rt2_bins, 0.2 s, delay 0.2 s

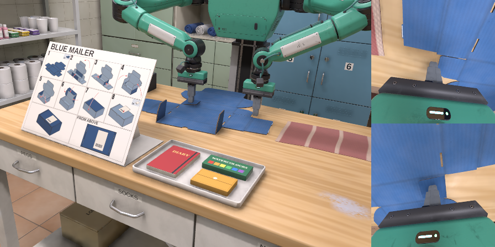R 476 -83 20, 0 0 -100, 3 -100 0, 0. L 468 183 12, 0 0 -100, 2 -100 0, 0. Base. Camera 1708 418 468, -85 -36 -39, -41 91 4

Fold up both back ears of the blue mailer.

0 128 128 128 128 128 128 255 128 127 135 128 128 128 255 128 128 128
